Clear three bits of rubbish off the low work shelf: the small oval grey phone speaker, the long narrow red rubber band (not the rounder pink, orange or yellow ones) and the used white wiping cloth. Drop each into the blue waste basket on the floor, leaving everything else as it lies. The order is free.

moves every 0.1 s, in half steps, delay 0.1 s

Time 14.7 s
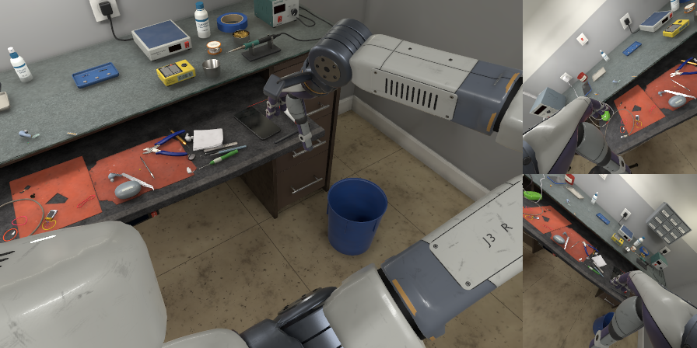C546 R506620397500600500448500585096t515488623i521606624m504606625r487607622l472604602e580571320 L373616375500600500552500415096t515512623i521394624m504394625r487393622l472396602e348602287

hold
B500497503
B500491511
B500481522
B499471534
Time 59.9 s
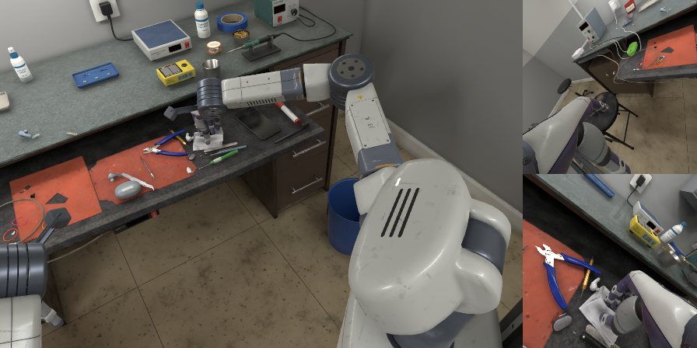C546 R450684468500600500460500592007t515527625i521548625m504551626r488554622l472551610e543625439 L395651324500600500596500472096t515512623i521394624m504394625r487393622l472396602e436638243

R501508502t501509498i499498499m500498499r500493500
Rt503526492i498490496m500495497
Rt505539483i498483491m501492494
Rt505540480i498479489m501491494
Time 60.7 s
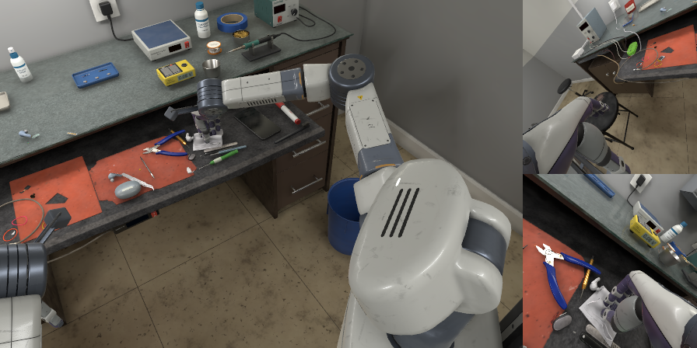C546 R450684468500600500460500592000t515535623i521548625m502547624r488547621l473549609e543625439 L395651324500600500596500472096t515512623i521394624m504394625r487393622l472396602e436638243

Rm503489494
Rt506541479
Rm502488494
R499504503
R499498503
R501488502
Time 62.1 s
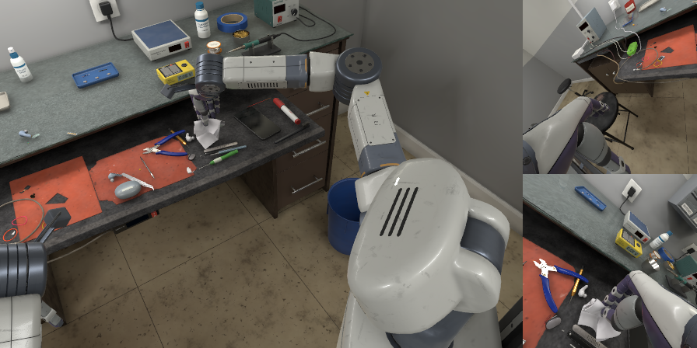C546 R453665468500600500460500592000t515536624i521549625m503547625r488547621l473549609e547620438 L395651324500600500596500472096t515512623i521394624m504394625r487393622l472396602e436638243

R513472499
R504490500
hold
R500500500
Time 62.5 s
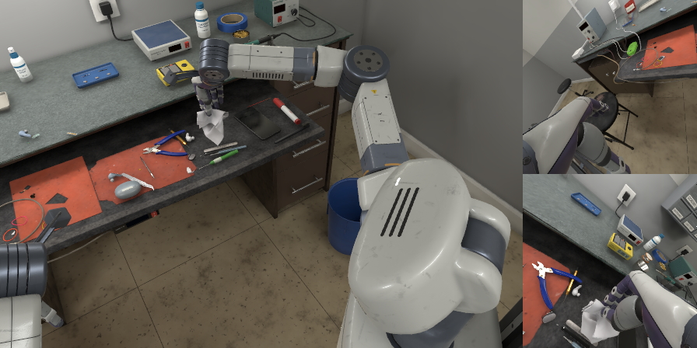C546 R455660468500600500460500592000t515536624i521549625m503547625r488547621l473549609e548619438 L395651324500600500596500472096t515512623i521394624m504394625r487393622l472396602e436638243

hold
hold
hold
hold
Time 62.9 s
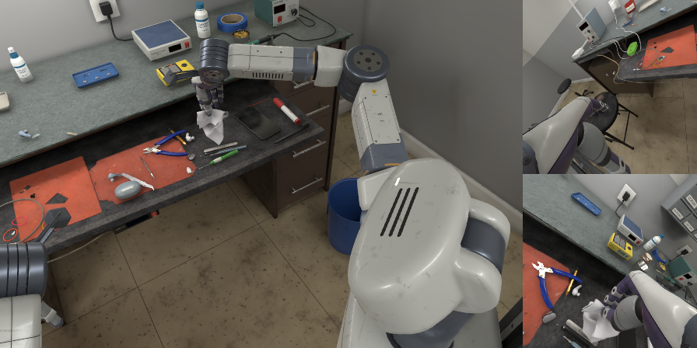C546 R455659468500600500460500592000t515536624i521549625m503547625r488547621l473549609e548619438 L395651324500600500596500472096t515512623i521394624m504394625r487393622l472396602e436638243

hold
hold
hold
hold
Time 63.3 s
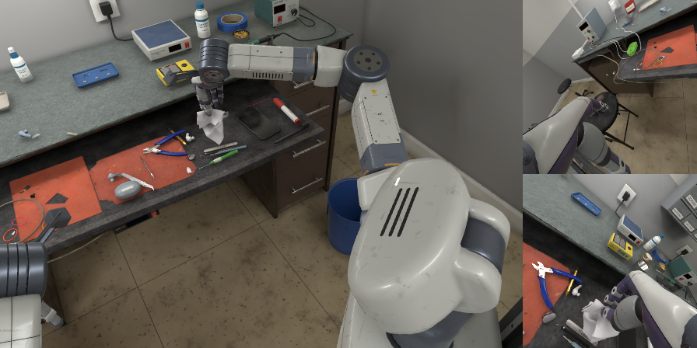C546 R455660468500600500460500592000t515536624i521549625m503547625r488547621l473549609e548619438 L395651324500600500596500472096t515512623i521394624m504394625r487393622l472396602e436638243

hold
hold
hold
hold
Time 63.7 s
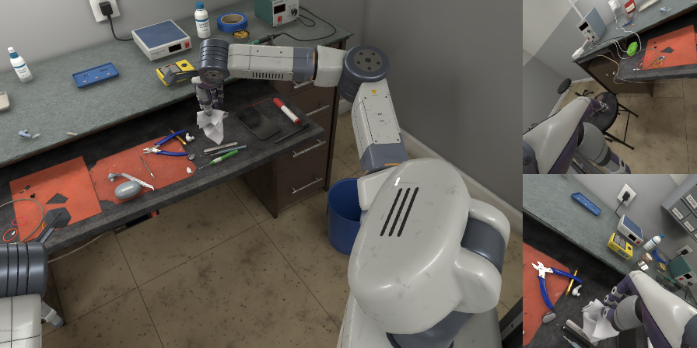C546 R455660468500600500460500592000t515536624i521549625m503547625r488547621l473549609e548619438 L395651324500600500596500472096t515512623i521394624m504394625r487393622l472396602e436638243

hold
hold
R510484497
R521466493503502501500
R538454486506502503500
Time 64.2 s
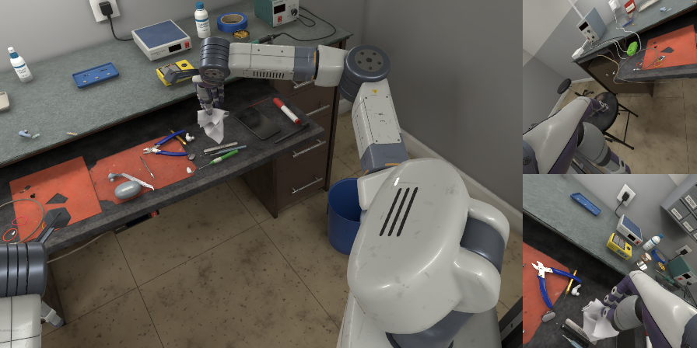C546 R457656468500600501461500592000t515536624i521549625m503547625r488547621l473549609e550619438 L395651324500600500596500472096t515512623i521394624m504394625r487393622l472396602e436638243

R553452480508502502500
R575458474506502503500e560544510
R594466471506502503500
R604478470506502503500
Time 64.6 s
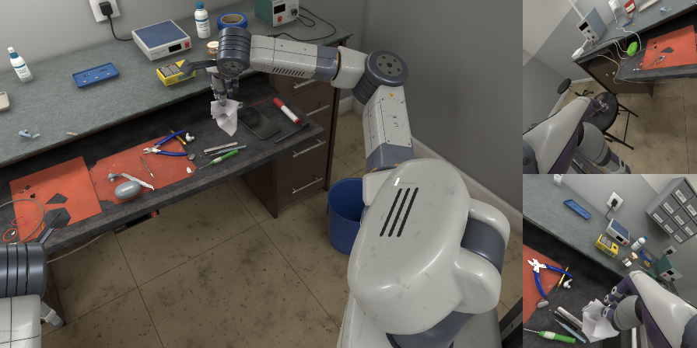C546 R472647463497600506462493592000t515536624i521549625m503547626r488547621l473549609e562628439 L395651324500600500596500472096t515512623i521394624m504394625r487393622l472396602e436638243

R605484467505502502500
R607490466504502500500
R602494469504500500500
R577498478
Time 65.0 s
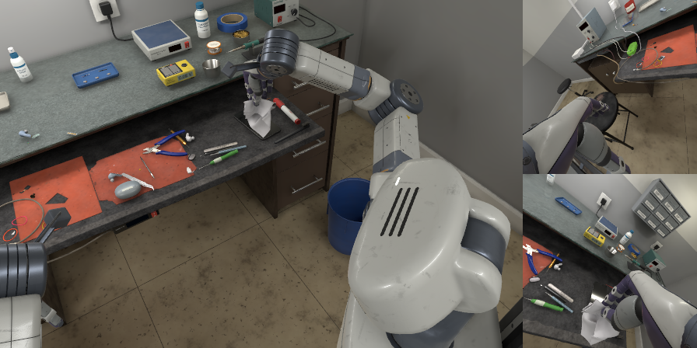C546 R494645456495599511464488592000t515536624i521549625m503547626r488547621l473549609e572648439 L395651324500600500596500472096t515512623i521394624m504394625r487393622l472396602e436638243

R550500486502500499500e515536494
R535500490e521508493
R531502490502502499500e527502492
R534500491e529502491
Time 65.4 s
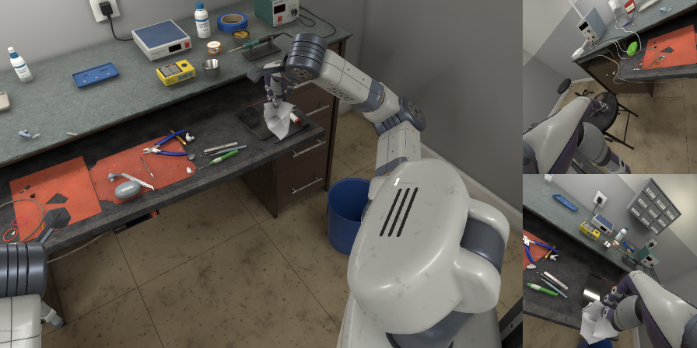C546 R502645453495599512464487592000t515536624i521549625m503547626r488547621l473549609e576653438 L395651324500600500596500472096t515512623i521394624m504394625r487393622l472396602e436638243

R534500491502500499500e529506491
R544502489502500499500e538510486
R571510484505502502500e564526471
R597520481506502503500e580548455
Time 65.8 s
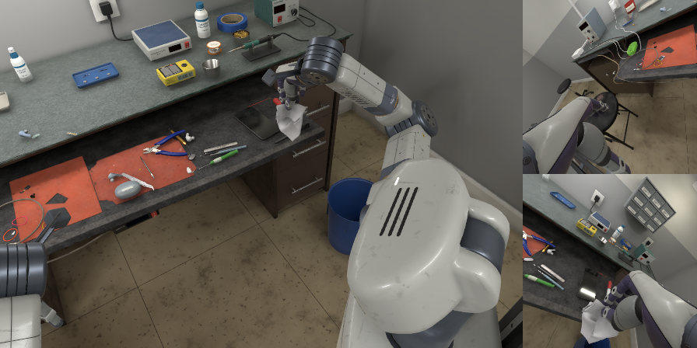C546 R510645451495599514464485592000t515536624i521549625m503547626r488547621l473549609e582654436 L395651324500600500596500472096t515512623i521394624m504394625r487393622l472396602e436638243

R608530484508502502500e587572443
R603542491505504502500e580584433
R596554500503508501500e574586423
R590566505498510501500e563580412
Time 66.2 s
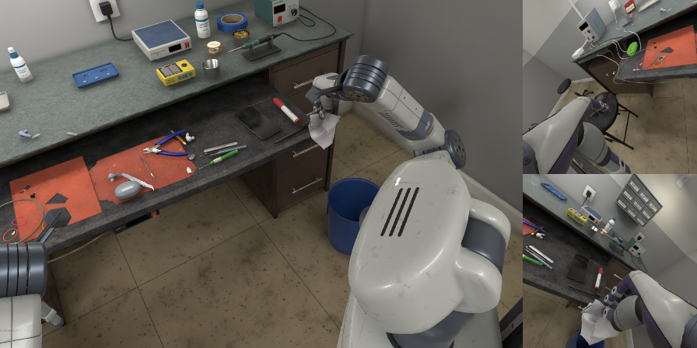C546 R534654449493598519468480593000t515536624i521549625m503547626r488547621l473549609e602672420 L395651324500600500596500472096t515512623i521394624m504394625r487393622l472396602e436638243

R582574512497512499500e558576406
R571582518497512499500e549570402
R564588524497512499500e541564400
R557592528497512499500
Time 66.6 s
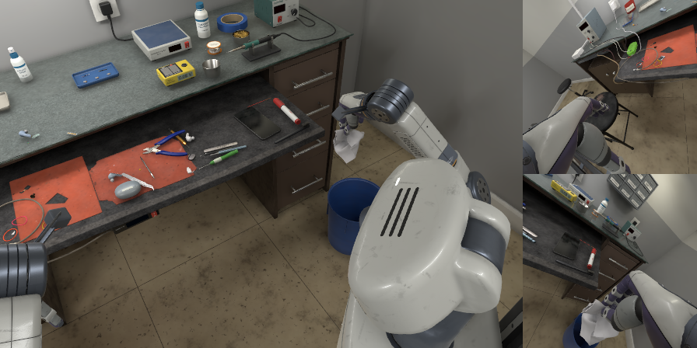C546 R549671452495598518476482595000t515536624i521549625m503547626r488547621l473549609e612687400 L395651324500600500596500472096t515512623i521394624m504394625r487393622l472396602e436638243

R554594532497512499500e512560411
R548594533497510499500e498558421
R544596535498510501500e493550426
R541594537500512500500
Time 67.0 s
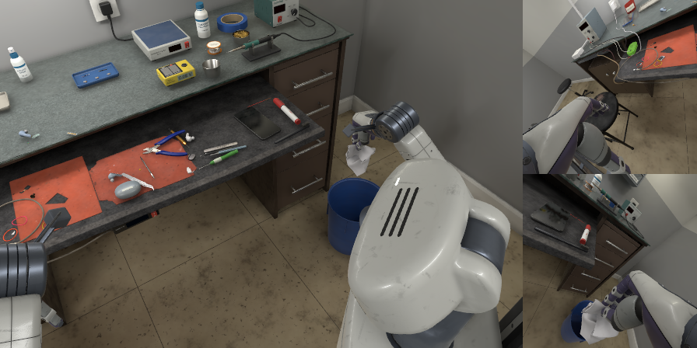C546 R560691459496599516483484597000t515536624i521549625m503547626r488547621l473549609e613698383 L395651324500600500596500472096t515512623i521394624m504394625r487393622l472396602e436638243

R542596539499512498500
R539596542497512499500t506540478
R536598544498512501500
R531596547498512501500
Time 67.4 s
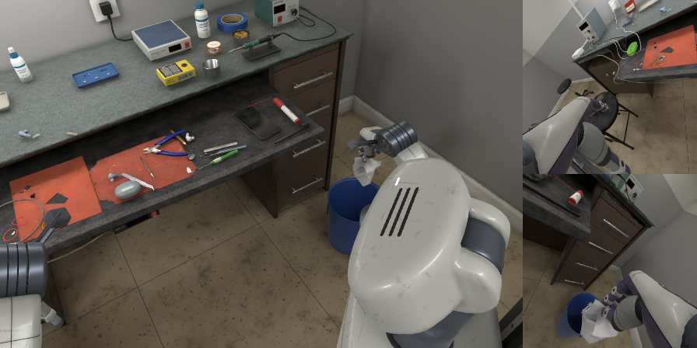C546 R567708466498599514490486598000t515536624i521549625m503547626r488547621l473549609e612703375 L395651324500600500596500472096t515512623i521394624m504394625r487393622l472396602e436638243

R529596548499510498500
R525592550499510498500
R523594554500512500500e483512510
R519594556498512501500e486508519
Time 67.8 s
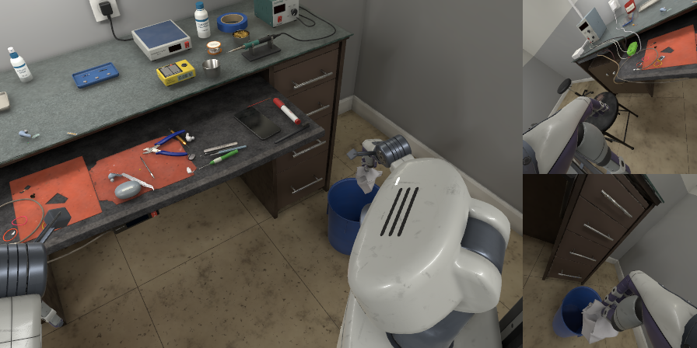C546 R573729476499599513498487599000t515536624i521549625m503547626r488547621l473549609e607708373 L395651324500600500596500472096t515512623i521394624m504394625r487393622l472396602e436638243

R518594557498512501500e476512527
R514592558500512500500
R512590559500512500500t506540478
R513592561499512498500
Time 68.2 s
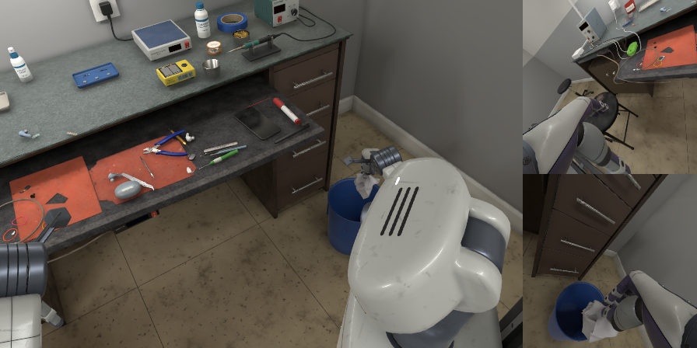C546 R578751489500599511507489599000t515536624i521549625m503547626r488547621l473549609e600712380 L395651324500600500596500472096t515512623i521394624m504394625r487393622l472396602e436638243

R516592562499512498500
R514592563500510500500
R513588561500510500500
R513582557500512500500
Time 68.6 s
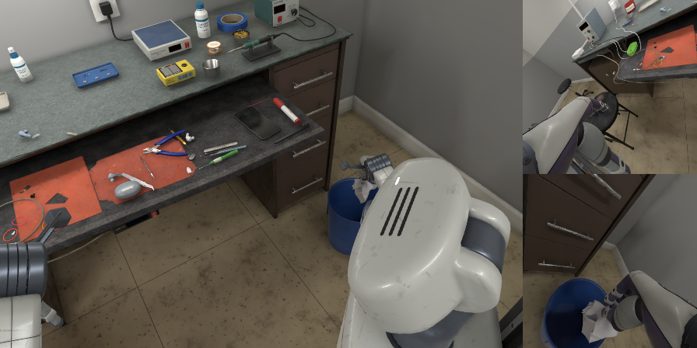C546 R580769499501600509513491599000t515536624i521549625m503547626r488547621l473549609e593713388 L395651324500600500596500472096t515512623i521394624m504394625r487393622l472396602e436638243

R512572551500510500500
R510560543500508500500
R507542533500508500500
R505526525
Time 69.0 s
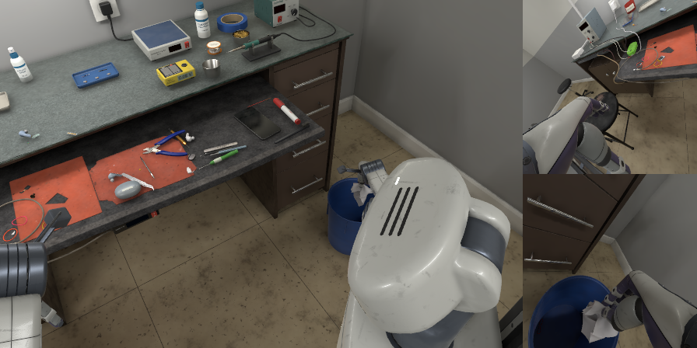C546 R583785509502600508520492598000t515536624i521549625m503547626r488547621l473549609e580711404 L395651324500600500596500472096t515512623i521394624m504394625r487393622l472396602e436638243

R503512514
hold
hold
hold
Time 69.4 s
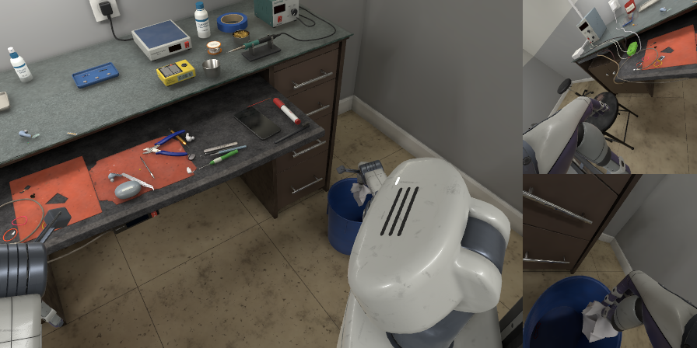C546 R583787511502600508521491597000t515536624i521549625m503547626r488547621l473549609e578709407 L395651324500600500596500472096t515512623i521394624m504394625r487393622l472396602e436638243

hold
hold
hold
hold
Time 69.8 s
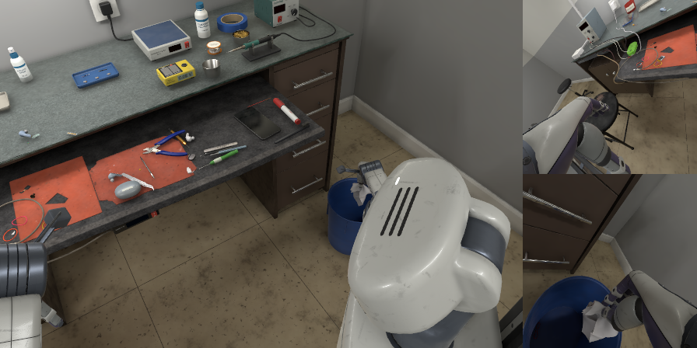C546 R583786511502600508521491597000t515536624i521549625m503547626r488547621l473549609e578709407 L395651324500600500596500472096t515512623i521394624m504394625r487393622l472396602e436638243

hold
Rt506538480i497478488m502490494
Rt503525490i498493497m502488491r500498498l500499500
Rt501499501i500522504m503485474r503490487l504494495
Rt500471503i496546501m504490459r504486465l510486479
Rt500453500i496547499m502495453r503494453l509487462
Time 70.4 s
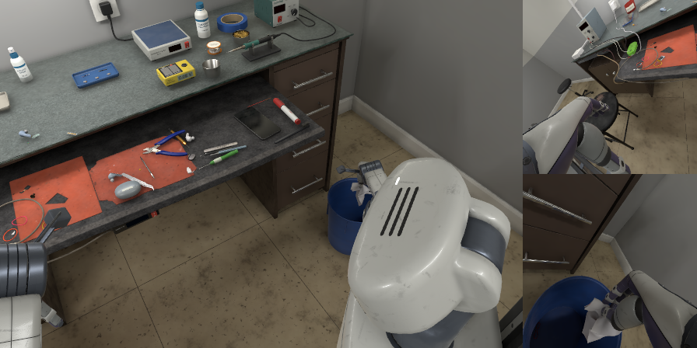C546 R583787511502600508521491597000t518536624i521559628m505541615r489540614l475545607e578709407 L395651324500600500596500472096t515512623i521394624m504394625r487393622l472396602e436638243

Rt498457498m500506473r500504460l503495460
Rt500474496i497517495r498506481l498504471
Rm500503497
Rm500502497r499501499
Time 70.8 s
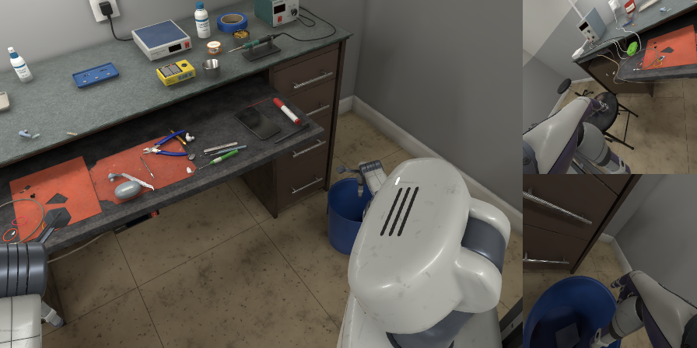C546 R583786511502600508521491597068t515489624i516601625m506542577r491538568l480539561e578709407 L395651324500600500596500472096t515512623i521394624m504394625r487393622l472396602e436638243

hold
R500494496t499508501i499491500r499502498l499500499
R497482483500496500500t500511501i500489500
R498466467500494500500t500514500i500490500r500501499
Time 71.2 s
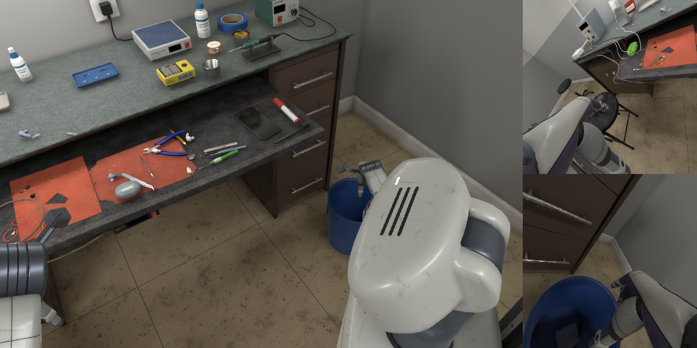C546 R583786510502600508521491597063t515492624i515597626m506543574r490540567l479539560e579710406 L395651324500600500596500472096t515512623i521394624m504394625r487393622l472396602e436638243

R496450452500490500500t500511496i500490490
R495438441501488502500t500511490i501488483
R493428430501486502500t500512483i501489483
R495422425500486500500t500509486i501491490
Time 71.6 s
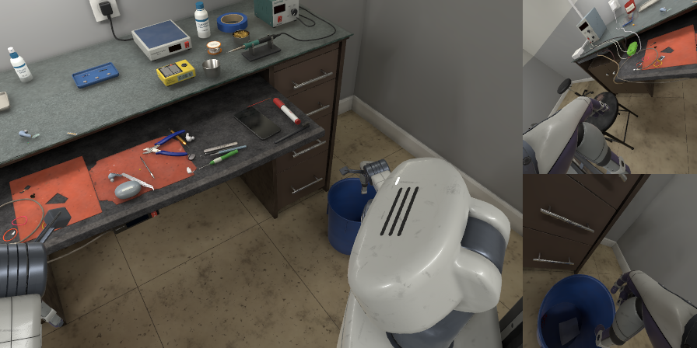C546 R582773498501600510512490599035t516511616i516578610m506543574r490540566l478539559e592714389 L395651324500600500596500472096t515512623i521394624m504394625r487393622l472396602e436638243

R493418422498484501500t501511491i501491497
R490416421498484501500t500508498i500499500
R490416423498484501500t501509498i501494498m500500498r500500498l501500499
R489414426498484501500t500503499i500497500m501500500r500500499l501500500
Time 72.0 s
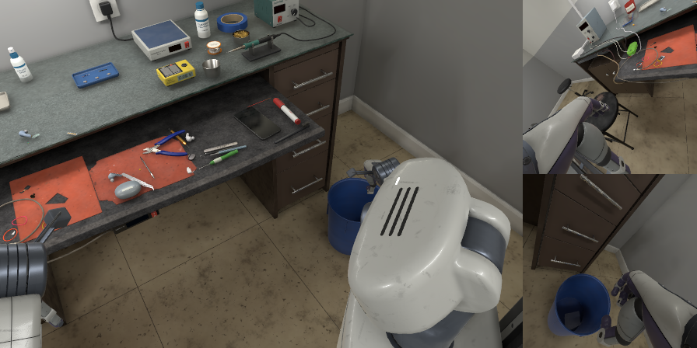C546 R580755482501600510501490600022t516522607i517573607m506543574r490540566l479539559e604711373 L395651324500600500596500472096t515512623i521394624m504394625r487393622l472396602e436638243

R485412428498484501500m500500501r500499500
R481410433499484503500m500500501r500500501l500500501e550462458
R478410439499482503500t501500500i500498500
R474408441498482501500t501509498i502491497m500500497r500501498l500500498
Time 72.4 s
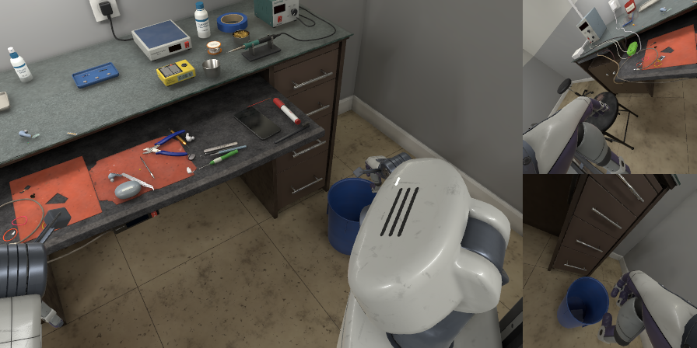C546 R576736467499600510490490599018t517523606i517569608m506543574r490540566l479539560e614704364 L395651324500600500596500472096t515512623i521394624m504394625r487393622l472396602e436638243

R470404446500484500500t500501500i500498500m500500499r499500500l501500500
R466402450498484501500t500500501i500502501m500500501r500500501l500500501e511486496
R464404456498484501500t500497501m500500502r500500501l500500501e494506510
R459402459498482501500e485514527
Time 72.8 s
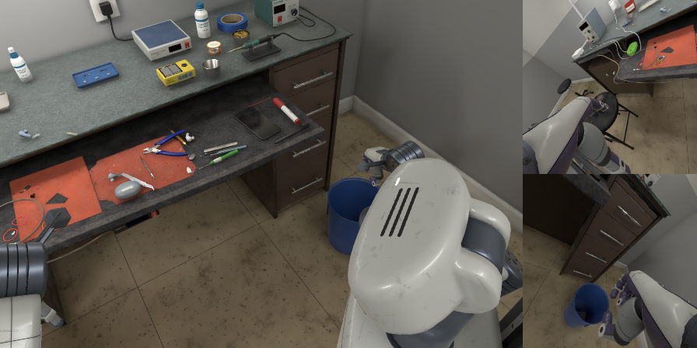C546 R570716456498599510479490597016t517525606i517568608m506543574r490540566l479539560e617700362 L395651324500600500596500472096t515512623i521394624m504394625r487393622l472396602e436638243

R457402464500484500500e496498543
R453398469500484500500
R451402473498484501500
R444404474498482501500
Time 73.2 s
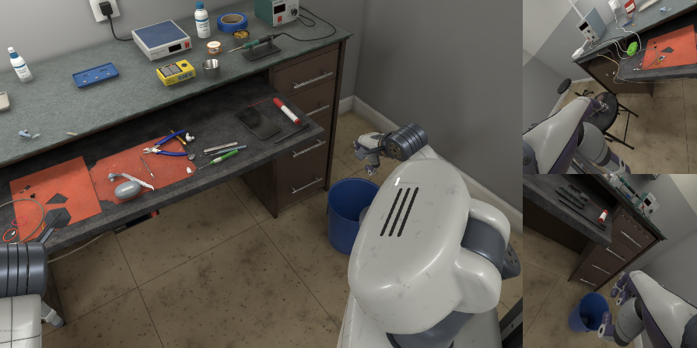C546 R560696449497599510468490594016t517525606i517568608m506543574r490540566l479539560e617697373 L395651324500600500596500472096t515512623i521394624m504394625r487393622l472396602e436638243

R437408478499482503500
R428414481499482503500
R418424484500482500500
R413436487499478498500
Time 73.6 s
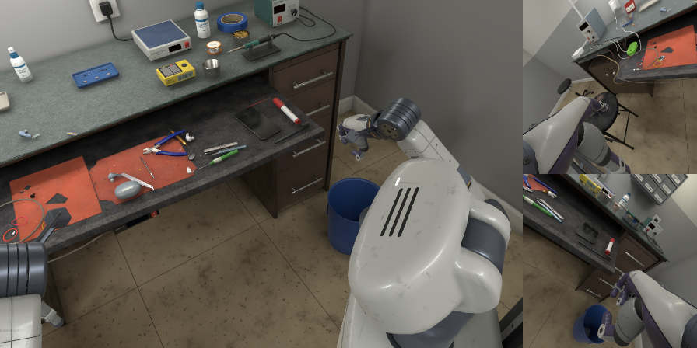C546 R545678445495599510456489589016t517525606i517568608m506543574r490540566l479539560e615687394 L395651324500600500596500472096t515512623i521394624m504394625r487393622l472396602e436638243

R411448492499470498500
R409460498497464499500
R406470499497460499500e457450574
R398478502499460498500
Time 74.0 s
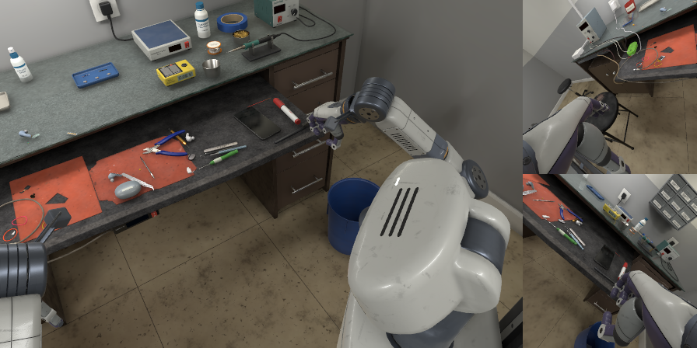C546 R529669444495600507438491578016t517525606i517568608m506543574r490540566l479539560e609679410 L395651324500600500596500472096t515512623i521394624m504394625r487393622l472396602e436638243

R393488505499460498500e439462568
R388494509499462498500e435466564
R388498512500462500500
R386502513500462500500
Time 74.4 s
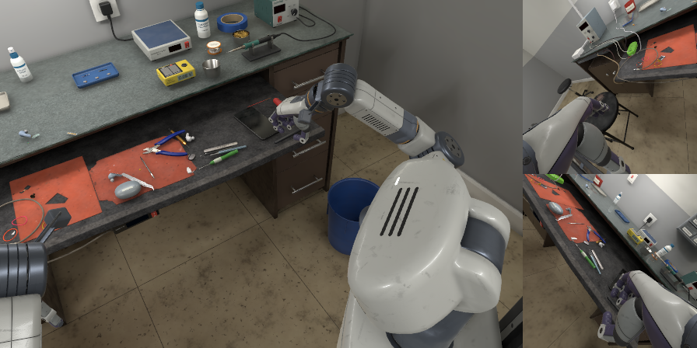C546 R503667445495600505416494554016t517525606i517568608m506543574r490540566l479539560e594667427 L395651324500600500596500472096t515512623i521394624m504394625r487393622l472396602e436638243

R388504512500462500500
R383504512497462499500
R386504513497466499500
R386506513500470500500
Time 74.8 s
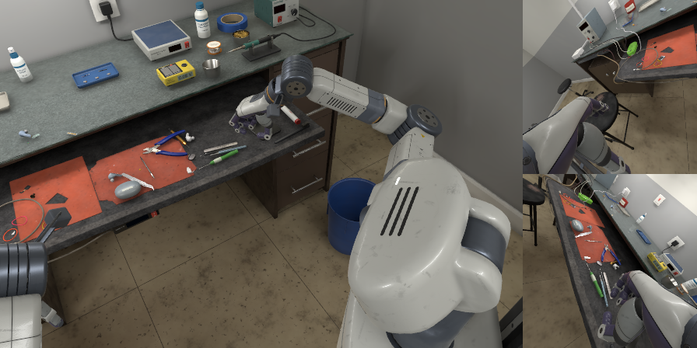C546 R479668448497600502405496531016t517525606i517568608m506543574r490540566l479539560e580653437 L395651324500600500596500472096t515512623i521394624m504394625r487393622l472396602e436638243

R388508512501470502500
R386512513500468500500
R390520513500466500500
R399526512500464500500
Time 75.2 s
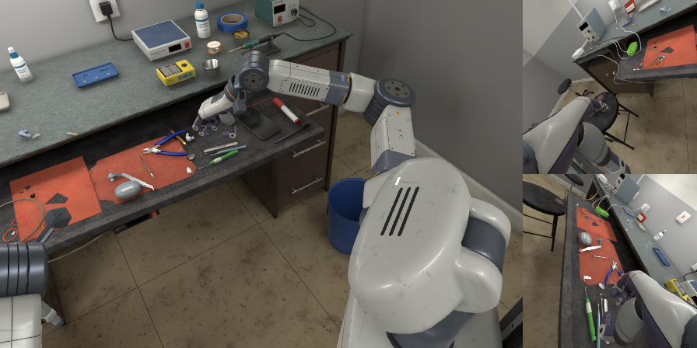C546 R459669450498600501401498511016t517525606i517568608m506543574r490540566l479539560e567641440 L395651324500600500596500472096t515512623i521394624m504394625r487393622l472396602e436638243

R419532511498464501500e420444496
R439540509498470501500e434458493
R464552509501484502500e458474494
R484562504e476490497
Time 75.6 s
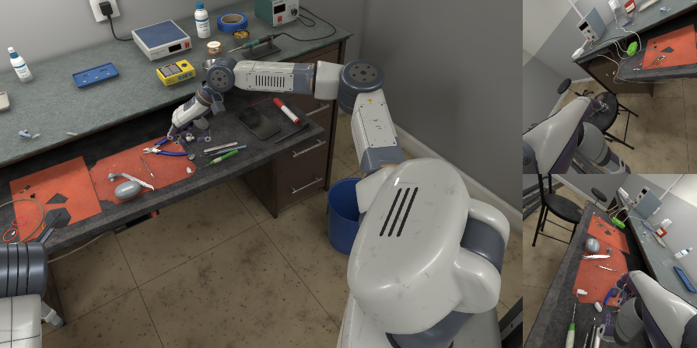C546 R443679451499600499401499487016t517525606i517568608m506543574r490540566l479539560e547628440 L395651324500600500596500472096t515512623i521394624m504394625r487393622l472396602e436638243

R495550503e493500499
R499536503e498506501
R500518500
R500508500
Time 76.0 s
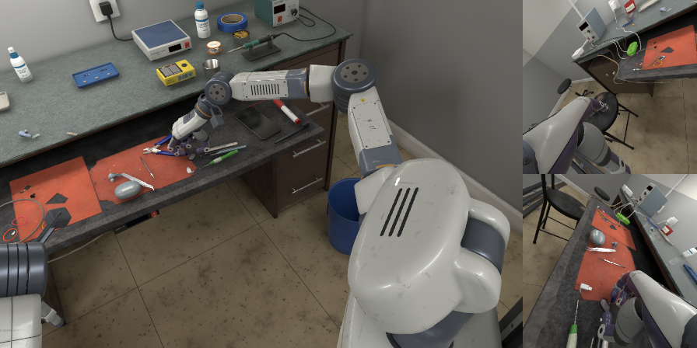C546 R442687452498600500401498487016t517525606i517568608m506543574r490540566l479539560e546629440 L395651324500600500596500472096t515512623i521394624m504394625r487393622l472396602e436638243

hold
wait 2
R502500499
R502502499
R503506498
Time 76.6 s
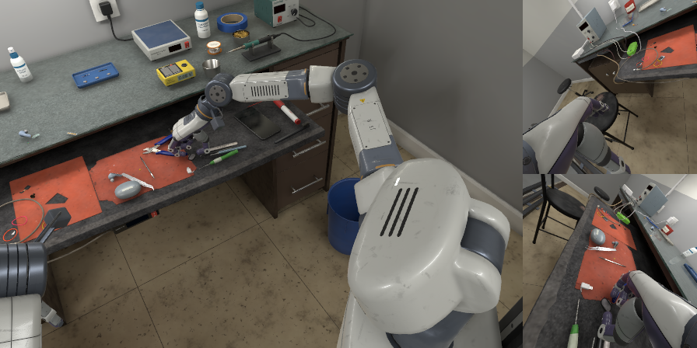C546 R442687452498600500401498487016t517525606i517568608m506543574r490540566l479539560e546629440 L395651324500600500596500472096t515512623i521394624m504394625r487393622l472396602e436638243

R502510499
R500512500e497496499
R500512500e495492498
R500500500
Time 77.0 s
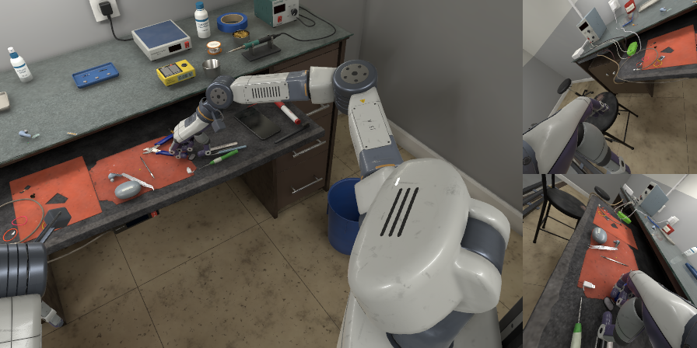C546 R442689452498600500401498487016t517525606i517568608m506543574r490540566l479539560e546629440 L395651324500600500596500472096t515512623i521394624m504394625r487393622l472396602e436638243

hold
hold
hold
Ri499501500
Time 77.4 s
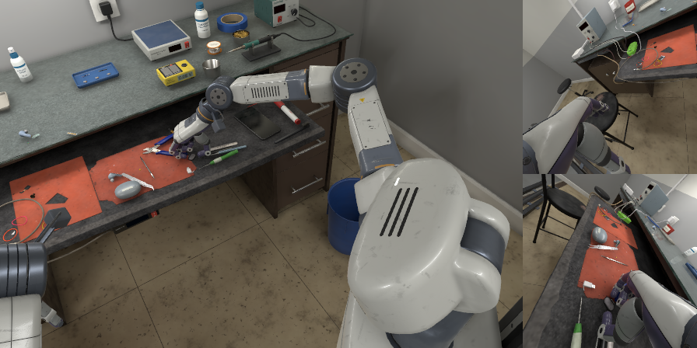C546 R442689452498600500401498487016t517525606i517569608m506543574r490540566l479539560e546628440 L395651324500600500596500472096t515512623i521394624m504394625r487393622l472396602e436638243

hold
Rt500501501i500499500
Rt500505500i500495500
hold
Ri500495500
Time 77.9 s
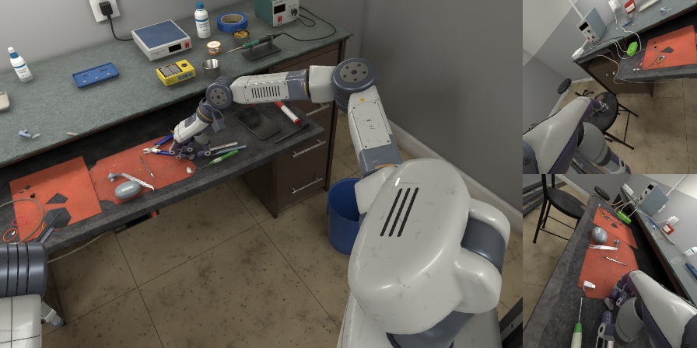C546 R442688452498600500401498487013t517527606i517566608m506543574r490540566l479539560e546628440 L395651324500600500596500472096t515512623i521394624m504394625r487393622l472396602e436638243

Rt500502500i500495500
Ri500495500
Rt500497500i500499499
Rt501501499i501497498m500500499r500500499l500500499
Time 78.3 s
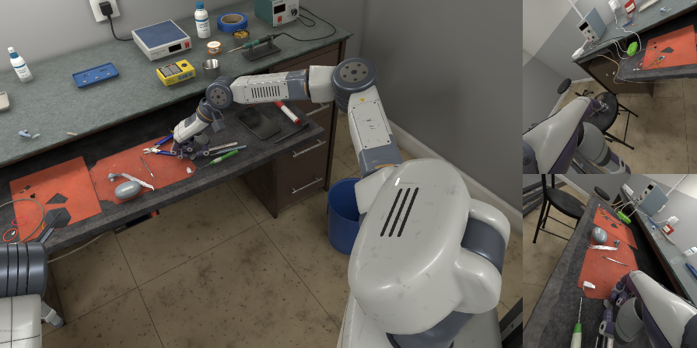C546 R442688452498600500401498487009t517529606i518562608m506543574r490540566l479539560e546628440 L395651324500600500596500472096t515512623i521394624m504394625r487393622l472396602e436638243

Rm500500497r500500497l500500498
R500502500t501504499i501495499l501500497
R500502500t500503499m500500497r500500497
R500504500t500503499m500500497r500500497l501501498
